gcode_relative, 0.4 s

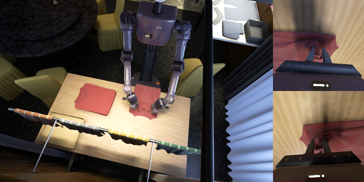R 583 -31 839, 2 21 -98, -100 1 -2, 26. L 580 136 838, 2 -21 -98, 100 -1 2, 26. Base. Camera 1128 28 2265, -45 -5 -89, -20 98 4

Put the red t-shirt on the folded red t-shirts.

T1 G91 G1 X29.1 Y0.2 Z-1.0 A0.0 B-4.6 C0.1 S25.7
T2 G91 G1 X29.7 Y0.1 Z-0.4 A-0.1 B-4.5 C0.0 S25.5
